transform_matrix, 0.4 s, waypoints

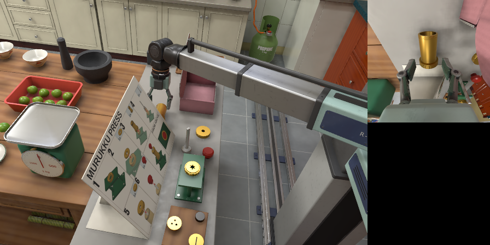R -338 -747 82, 17 0 -99, -1 100 0, 62. Base. Camera 506 -571 826, -71 -6 -70, -14 99 5
matrix: -0.985 -0.011 0.173 -0.338 -0.011 1.000 -0.002 -0.747 -0.172 -0.004 -0.985 0.082; gripper: 0.062
base: 0.000 0.000 0.000

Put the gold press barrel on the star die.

matrix: -0.985 0.008 0.172 -0.343 0.007 1.000 -0.006 -0.748 -0.172 -0.004 -0.985 0.024
